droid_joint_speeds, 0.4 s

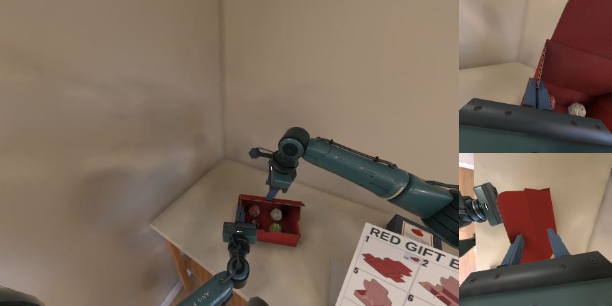R joints 78 27 -75 96 73 -89 -24, 510 -65 1020, 21 14 -97, 98 -2 20, 48. L joints 7 4 -47 87 -85 -49 95, 517 29 890, 100 5 1, 5 -100 4, 2. Torso joints 445. Base. Camera 118 13 1395, 84 13 -52, 15 -99 0

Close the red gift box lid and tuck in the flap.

[-0.21, 0.02, -0.11, -0.01, -0.25, 0.24, -0.01, 0.49, 0.00, 0.00, 0.00, 0.00, 0.00, 0.00, 0.00, 1.00, 0.000, 0.000, 0.000, 0.000]
